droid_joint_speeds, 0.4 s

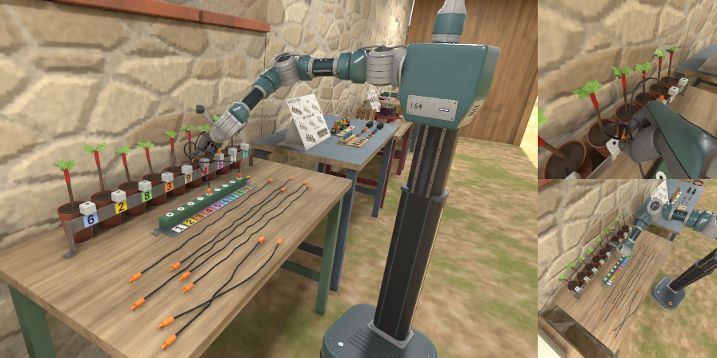R joints 75 78 -108 82 -141 76 -5, 437 -669 178, 45 -44 -78, -70 -71 0, 0, tips 16 36 124, 16 59 125, 7 45 63, -10 42 56, -22 42 51. Torso joints 828. Base. Camera 1092 331 558, -68 -64 -37, -70 71 6

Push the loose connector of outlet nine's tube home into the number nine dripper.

[0.01, -0.07, 0.02, -0.17, 0.15, -0.04, -0.22, 1.00, 0.000, 0.000, 0.000, 0.000, 0.000, 0.000, 0.000, 0.000, 0.000, 0.000, 0.000, 0.000, 0.000, 0.000, 0.000, 0.000, 0.000, 0.000, 0.000]
